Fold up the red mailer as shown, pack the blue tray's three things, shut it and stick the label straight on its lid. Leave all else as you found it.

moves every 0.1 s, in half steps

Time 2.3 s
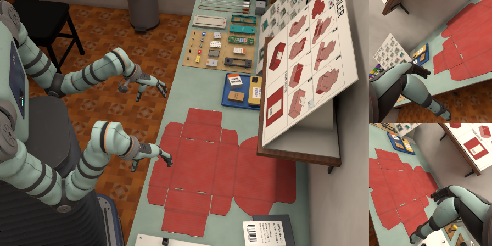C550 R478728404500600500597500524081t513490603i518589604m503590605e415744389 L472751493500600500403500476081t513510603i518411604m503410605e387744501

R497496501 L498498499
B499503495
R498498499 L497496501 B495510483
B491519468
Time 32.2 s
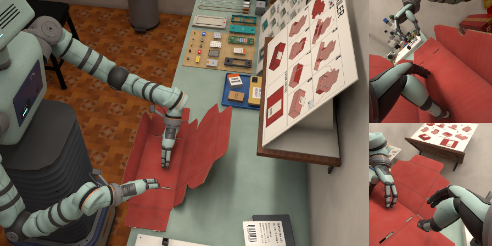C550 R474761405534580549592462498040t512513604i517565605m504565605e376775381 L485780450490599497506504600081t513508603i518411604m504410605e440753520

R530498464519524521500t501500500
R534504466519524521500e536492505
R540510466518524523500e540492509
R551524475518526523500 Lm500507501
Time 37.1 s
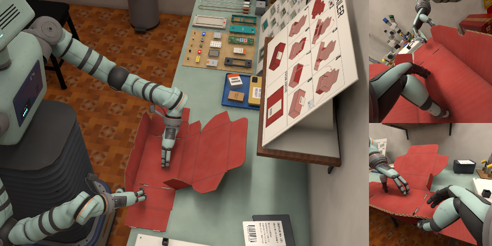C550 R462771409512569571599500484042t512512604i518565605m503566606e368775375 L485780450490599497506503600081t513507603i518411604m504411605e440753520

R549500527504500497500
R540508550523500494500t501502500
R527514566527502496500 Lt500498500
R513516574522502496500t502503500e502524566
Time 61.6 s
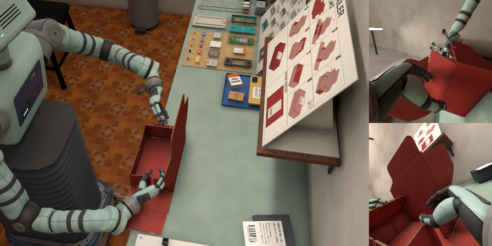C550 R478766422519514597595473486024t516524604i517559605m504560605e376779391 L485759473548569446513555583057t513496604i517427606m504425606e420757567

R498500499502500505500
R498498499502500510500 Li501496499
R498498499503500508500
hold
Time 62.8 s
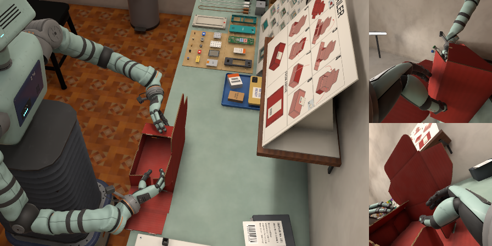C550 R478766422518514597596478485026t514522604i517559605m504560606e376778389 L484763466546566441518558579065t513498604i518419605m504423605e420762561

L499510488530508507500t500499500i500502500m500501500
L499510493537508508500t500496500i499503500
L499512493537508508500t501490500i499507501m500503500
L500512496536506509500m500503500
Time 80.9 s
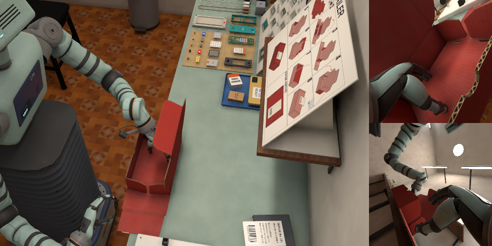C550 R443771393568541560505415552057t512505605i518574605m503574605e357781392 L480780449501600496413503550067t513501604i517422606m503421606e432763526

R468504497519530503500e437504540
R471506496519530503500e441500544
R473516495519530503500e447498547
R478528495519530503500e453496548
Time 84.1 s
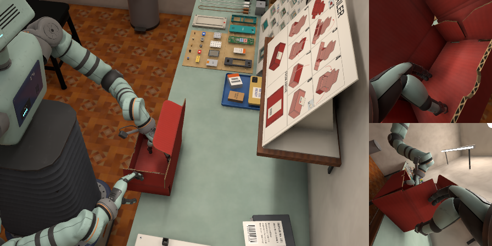C550 R466757403556572541521440577057t512505605i518574605m503574605e368757354 L480780449501600496413503550067t513501604i517422606m504421605e432762526

R535500568478494482500 Lm500501500
R531514570487500482500t501497500i500505500m500503501
R519522555502502483500
R509524536512502486500t500497500i500507499m500503500
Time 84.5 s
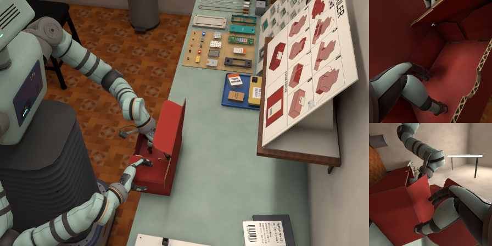C550 R472760415565566538513442580062t513503605i517577606m503576606e376762360 L480780449501600496413503550067t513501604i517422606m504421605e432762526

R503524524505498494500t500498500
R503522520494494504500 Lm499500500
R502514517482492513500i501501500
R503510513473492518500t500501500i501498501m500499500
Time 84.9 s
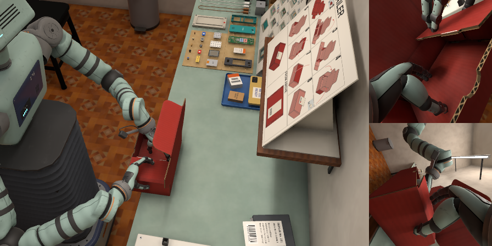C550 R472765419560571536511448585066t513501605i517581605m503577605e378763362 L480780449501600496413503550067t513501604i517422606m503421605e432762526

R503510508469492520500t500505500i501494501m500498500 Lt504498501
R504512506468494522500t500507500i500493501m500497500 Lm500499500
R504514506469494520500i500494501
R502514505469494520500t501507500i500493500m500497500
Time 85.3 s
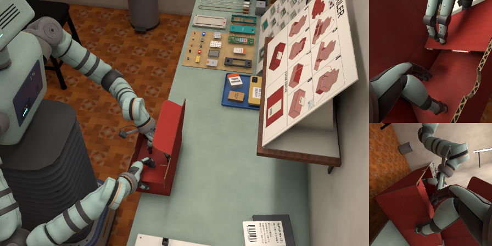C550 R473768420547586520513471595059t512504605i517576606m503575605e388753357 L480780449501600496413503550067t513501604i517422606m503421605e432762526

R501514503472496519500t501507500
R502512501476498517500m500498500
R501512498478498516500t501507500i501495500m500497500 Lm501500500
R501512498478498516500i501494500m500497500
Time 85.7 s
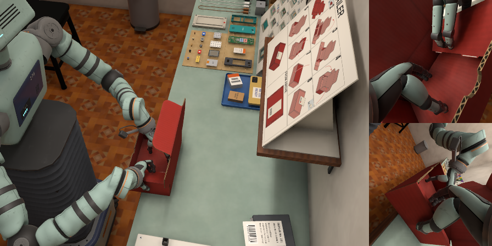C550 R473772419535594504514491599050t512509605i517572605m503571605e396746356 L480780449501600496413503550067t513500604i517422606m503421605e432762526

R501510498482498513500t501505500i501494500m500496500
R499508497486498509500t500505500i500494500m500496500
R499506497489498508500t500506500i500495500m500496500 Lt503498501
R499504497489500508500i500495500m500496500 Lm499501500
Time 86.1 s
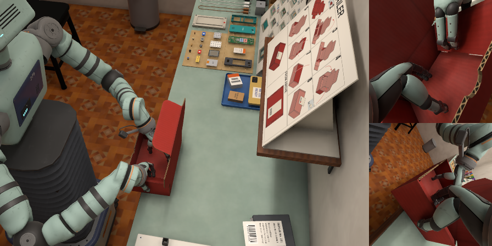C550 R473774418527596494513502599041t512514605i517568605m503567605e401742356 L480780449501600496413503550067t513500605i517422606m504421605e432762526

R499504497489500508500t500505499i500494499m500496499
R498506495490498506500t500505499i500494499
R500504496495498506500t500505499i500494499m500497499
R498502495501498507500i501494500m500497500 Lt502499500
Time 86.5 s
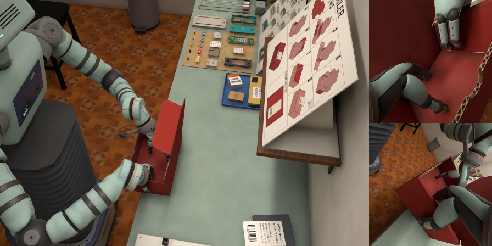C550 R472775417522597490512508599033t512519604i517564605m503563604e403740357 L480780449501600496413503550067t513500605i517422606m503421605e432762526

R498500495508498506500t501503500
R499500493512500504500t501503500m500498500 Lm500500501
R499498493512500504500t501503500i500495500m500498500
R499500493512498504500t500503500m500498500
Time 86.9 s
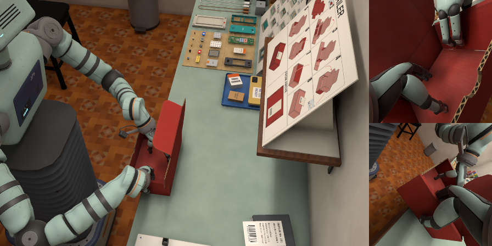C550 R472776415519598498511500599027t513522604i518562605m503561605e402741357 L480780449501600496413503550067t513500605i517422606m503421606e432762526

R499500493516496504500t500503500i500494499m500497500
R497498492520496501500t500504499i500493499m500496500
R498498495513498500500t500505499i500492499m500496500
Rt500506498i499491498m500495499
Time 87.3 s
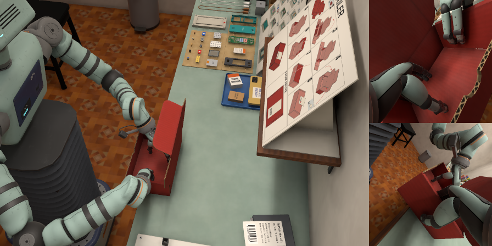C550 R472776415518598509509489599022t513525603i518560606m503559605e400743356 L480780449501600496413503550067t513500605i517422606m503421606e432762526

R499498497t500506499i499491498m500495499 Lt502499500
R499498497501500498500t500507499i499490498m500495499 Lm501500500
R497498496510500498500t501508498i500489498m500494499 Lm501500499
R498496495520500497500t501509497m500494498 Lt501499500
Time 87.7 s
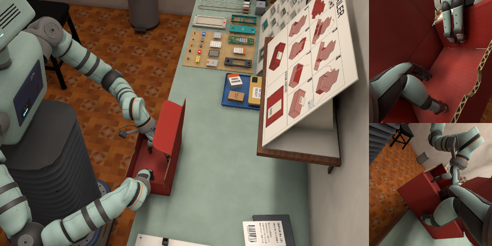C550 R472776415519597514509484598020t513526603i518559606m503558606e399744356 L480780449501600496413503550067t513500604i517422606m504421605e432762526

R498496495515500497500t501510497i500488497
Rt501510497m501493498
Rt501511496i499487496m501493497
Rt501512496i499486496 Lm499500500
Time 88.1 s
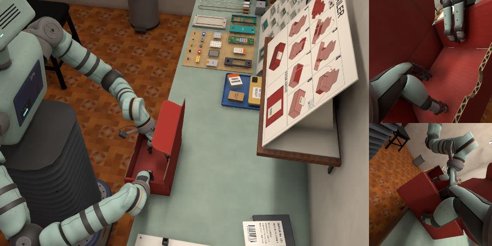C550 R472776414520596519508479597019t513527603i518559606m504558605e397746356 L480780449501600496413503550067t513501604i517422606m504421605e432762526

Rt501513496m500492497
R500498500494500504500
R501498503488500505500t501511497i500489497m500494498
R501500503487500504500t500504499i500496499m500498499 Lm500501501
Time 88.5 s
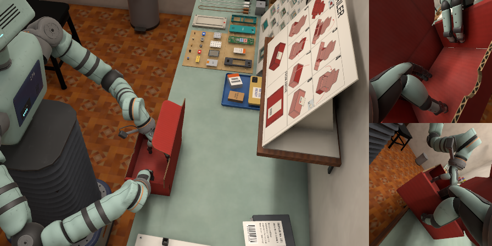C550 R472776415517598514509485598019t513526603i518559605m503558605e399744356 L480780449501600496413503550067t513500604i517422606m503421605e432762526

R501500503487502504500t500500499i500501500m500501500 Lm500500501
R499500502489500503500t500499500i500502500m500502500 Lt500498500
Rt500499500
R500498500500500500500
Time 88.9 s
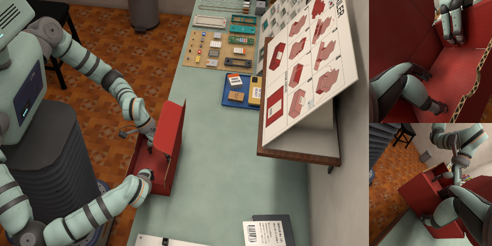C550 R472776415516598508509491599024t513525603i518562606m503560605e401742357 L480780449501600496413503550067t513501604i517422606m503421606e432762526

Rt500499501
R499498502t500501501 Lt501498501
Lm501500499
Rt500503501
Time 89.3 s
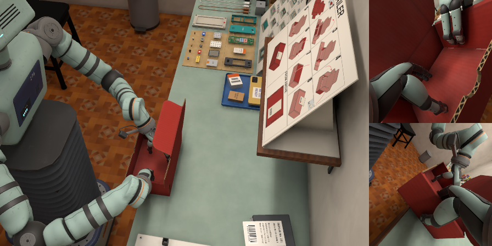C550 R472776415516598508509490599024t513525604i518562606m503560605e401742357 L480780449501600496413503550067t513500604i517422606m503421605e432762526

Rt500501500
Rt501511497i500491498m500495499
Rt502523490i500482495m500491497
Rt504532483i499476491m500488495
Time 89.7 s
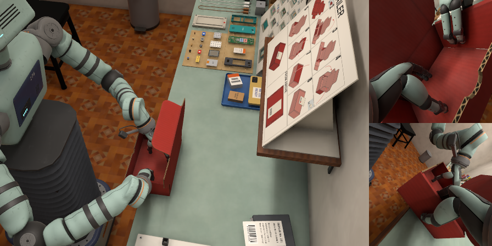C550 R472776415516598508509490599019t513528604i518560605m503559605e401742357 L480780449501600496413503550067t513500605i517422606m504421605e432762526

Ri499477492 Lt500498501m499500501
Ri499477492m501488496
Rm501490497
Ri500482494 Lt501498500
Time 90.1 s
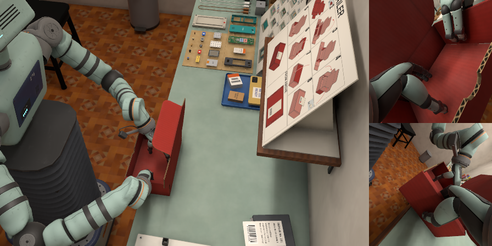C550 R472777414516598508509490599005t513533602i517550603m504551602e401742356 L480780448501600496413503550067t511501605i517422606m503422605e432762526

Rt504530484i500484494m500494498
Rm500495499 Lt503497500m501499500
Ri499486494m500494498
R500494504508500497500 Lm501498500
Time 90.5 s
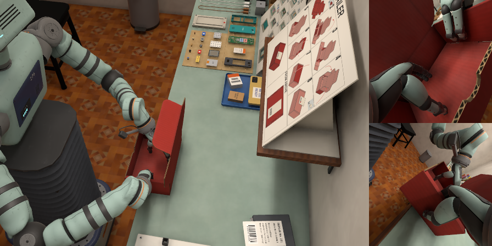C550 R472777414516598509509490599004t513534602i516550603m504550603e401742356 L480780449501600496413503550068t511502604i517422606m503421605e431763526

R500494504513500497500i500485494 Lt504496501
R498494504510500498500 Lt504496501
Lt504495501
Lt505495501
hold
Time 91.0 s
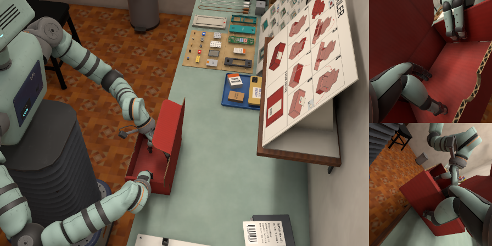C550 R472777414517598514509484598004t513534602i517550604m504550603e399744356 L480780449501600496413503550068t511502604i517422606m504421605e431763526

R500494504501500498500t504525487i500487495
R499494506498500490500t503521490i500490496m500495498 Lt505494501
R497494505497500480500t502518492i500491497m500496498
R495496504497500476500t502516493i501493497 Lt506494501
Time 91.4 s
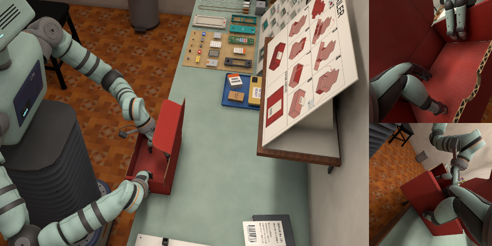C550 R472776414526596512508485599005t513533603i517550604m504550603e397745356 L480780449501600496413503550068t512502604i517422606m504421605e432763526

R495496504497500476500t502515494i501494498m500497498
R495498504497500476500t501514494i500495498e474526502 Lt506494501
R495502504497500476500 Lt506493501m500499501
R495504504497500476500t501514495i500496499
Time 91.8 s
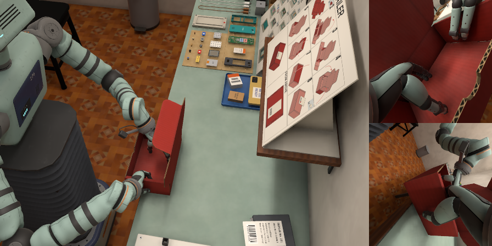C550 R472777414543590510505487599005t513533603i517551604m503551603e391750355 L480780449501600496413503550068t512501604i517422606m504421605e432763526

R495506504496500478500t501513495i500496499
R495508504496500478500
R495512504497500476500t502512495 Lt507493500
R495514504495500475500
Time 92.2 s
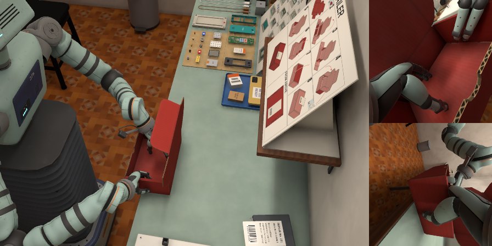C550 R472777414557582507504488599006t513533603i518551604m503551603e385754356 L480780449502600495413504550064t516497605i517422606m503420605e432763526

R496520503495500475500i500494498m500499500
R499520502496498482500 Lt501498500
R499520502 L502512501t496504500m500500501
Lt495505500
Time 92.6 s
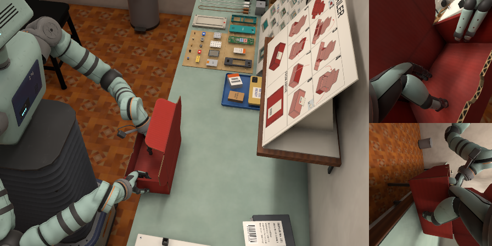C550 R471777414562578506504489599006t513533603i518550604m503551603e382756357 L480779449504600494413507550063t516496605i517422606m503420604e431763527

Lt495505500
R500520500497498492500i499495498 Lm500500502
R502514501498498499500 L501504503t498502500
R502508501501498507500 L503496504
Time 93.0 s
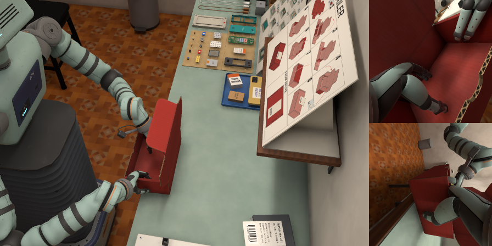C550 R471777414558581506504489599006t512533603i517551604m503551603e383755356 L480779449504600495413506550067t512501605i517422606m504420605e431763527

R504502502502498510500 L505494503
R504496502502498510500 L507494504501498503500
R501494503502498505500i500493498m500497500
Rm500497499
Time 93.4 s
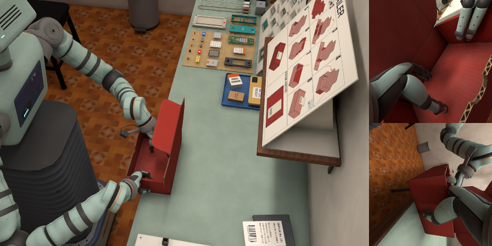C550 R472777414551585508505488599006t512534603i517551604m503552604e387753355 L482779449502600495413504549067t512501605i517422606m504421606e432763526

Ri500492497
L497496501m500500499
hold
hold
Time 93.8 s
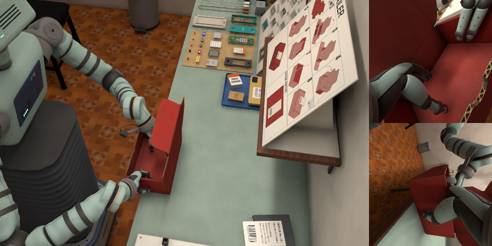C550 R472777414552585508504488599005t513534603i518551604m503551604e386753355 L481779449502600495413504549067t512501605i517422606m504421605e432762526

L498498504
L496498503
L496498503
hold
hold
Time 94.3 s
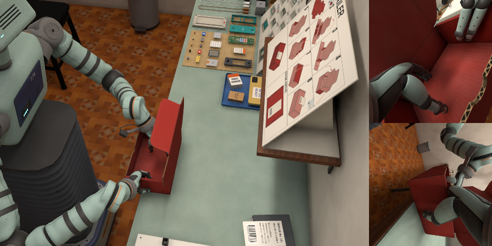C550 R472777414552585508504488599005t513534603i518551604m503551604e386753355 L481779449502600495413504549067t512501605i517422606m504421605e432762527

B501500499
B506505494
B515514486
B526524477
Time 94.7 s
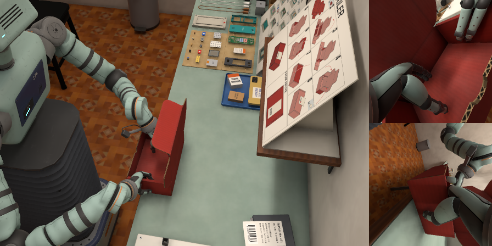C550 R474776413553585507507488599005t513534603i518551604m503551604e388753357 L485778448503600496414504552067t512501605i517422606m504421605e436762527

B536531470
B542536464
B543537462
B541536464
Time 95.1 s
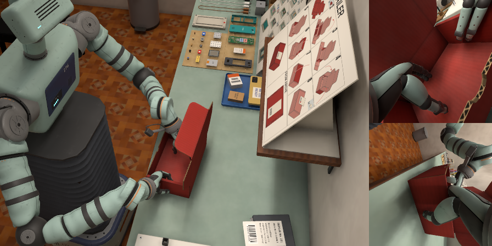C550 R490777413552585501518488598005t513534603i518551604m503551604e395753365 L504779446501600495420504561067t512501605i517422606m504421605e462762529

B537532468
B530526474
R494496499 B520518482
B509508492
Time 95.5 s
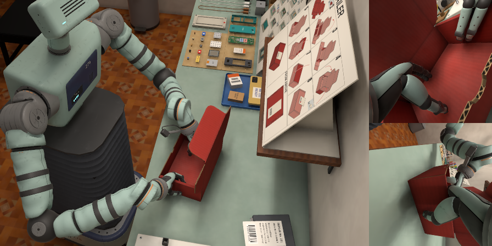C550 R498777411552585497525488596005t513534603i518551604m503551604e401753371 L515779444501600495425504566067t512501605i517422606m504421605e481763529

hold
hold
hold
hold
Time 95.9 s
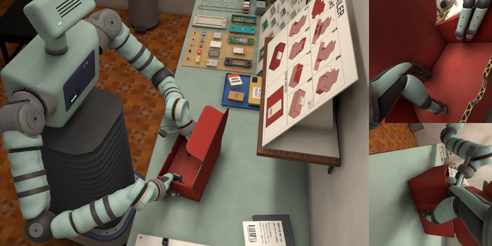C550 R497777410553585497525488596005t513534603i518551604m503551604e401753371 L513779443501600495425504566067t512501605i517422606m504421605e481763529

hold
Rt501512496i499492497m501496499
hold
hold
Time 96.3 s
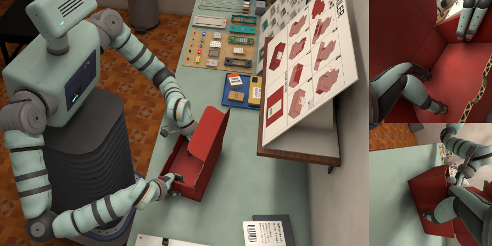C550 R497777411553585497525488596005t512534603i517551604m504551604e402753371 L514779443501600495425504566067t512501605i517422606m504421605e482762529

hold
Rt501510497i500493498 L492454507
Rt500504499i500497500m500499500 L486412515t500503500i500496500m500496500
Rt500499500i500501500m500501500 L488404528500498500500t501508499i500493500m500491500
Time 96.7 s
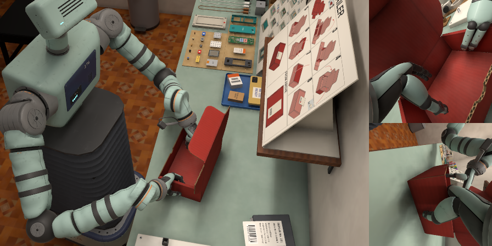C550 R497777411553585497525488596006t512533604i517552605m504552605e402753371 L512767445501600495425504566071t512503605i517419606m504419605e483761527

Rt500499500m500501500 L496414543500494500500t501509499i500492499m500490500
Rt500498499i500502499m500502499 L512442569502488501500i500494499
R499490502t500498500i500502500m500502500 L528474591504484502500i500497499
R498460504t500493500i500506500m500505500 L534490601502484501500
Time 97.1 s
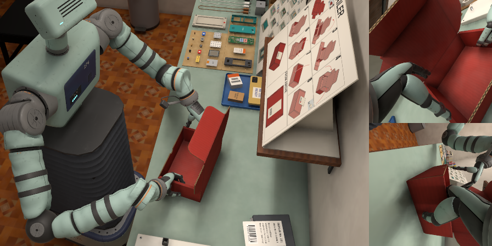C550 R497775411553585497525488596011t512531603i517554604m504554604e402753371 L516757460501600495419504559081t513510603i518412605m503410605e484760531

R499430502t500487501i500510501m500509501 L534494601502482501500
R492420494500494496500t500488501i500508501m500507501 L534494601502482501500
R485426481501488489500t500491501i500503501m499504501 L536494600504482502500
R479444471501482485500 L540494597504484502500
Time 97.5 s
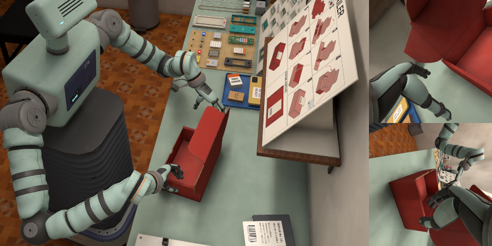C550 R495759408557582501518487597032t512518605i517562606m504562605e402745365 L524757482501600497412502548081t513510603i518411604m503410605e484761546

R475462462500476482500 L544496594503486499500
R474470459501476480500 L548498590503486499500
R474470459501476480500 L554500588502486501500
R474470459501476480500 L558502584502488501500e493492539
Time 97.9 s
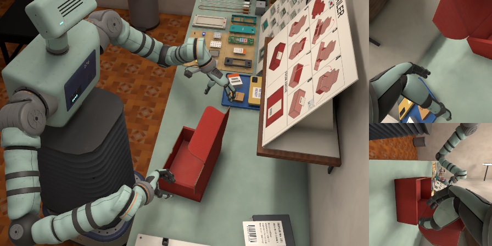C550 R490752399568573513498485599033t512517605i517562606m503562606e395743363 L536757502500600497408501539081t513510603i518411604m503410605e482759559

R476472463502478483500i500501500 L561504583503490499500e493494530
R484482478501486489500 L561502583503490499500e497490528
L559502582502490501500e500488527
L562502581501490498500
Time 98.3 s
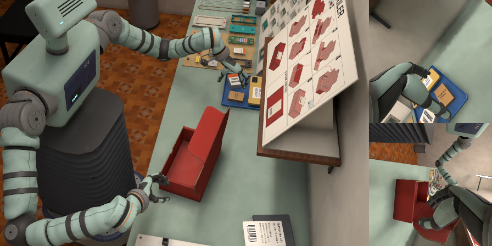C550 R488750395571568519488485598033t512517605i517563606m503562606e392743363 L550758519500600498405500532081t513510603i518411604m503410605e482757566

R499498502 L565504579501488498500
Rm500501500 L573506560503486499500
L584510534503486499500
L590514499501486498500
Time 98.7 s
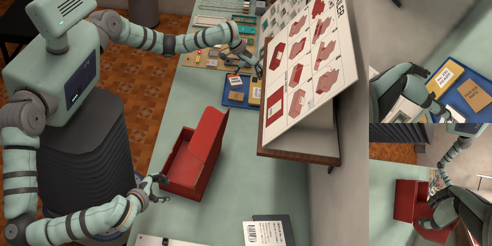C550 R488750395571568519488485598034t512517605i517563606m503563606e392743363 L567761530499600499403499523081t513510603i518411604m503410605e486752567

L586516477501488498500
L551508479503492499500
R497496501 L514498489
L497496496
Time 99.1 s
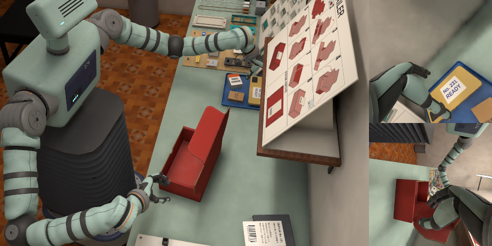C550 R488750395571568519488485598034t512517605i517563606m503563606e392743363 L577763527499600500402499518081t513510603i518411604m503410605e492747559

hold
hold
hold
L500524500
